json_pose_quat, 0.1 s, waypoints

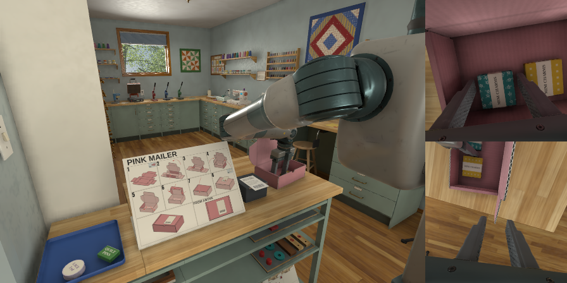R 715 -242 233, -2 -1 -100, 97 25 -2, 36. L 573 -80 21, 10 3 -99, 25 -97 0, 76. Base. Camera -245 599 544, 89 -34 -30, -37 -93 -1
{"right": {"position": [0.715, -0.242, 0.233], "rotation": [0.007, -0.613, -0.790, 0.009], "gripper": 0.036}, "left": {"position": [0.573, -0.080, 0.021], "rotation": [0.006, -0.991, -0.126, -0.054], "gripper": 0.076}, "base": [0.000, 0.000, 0.000]}

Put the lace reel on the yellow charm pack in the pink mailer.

{"right": {"position": [0.715, -0.241, 0.233], "rotation": [0.008, -0.614, -0.789, 0.008]}, "left": {"position": [0.573, -0.080, 0.040], "rotation": [0.010, -0.991, -0.126, -0.051]}}
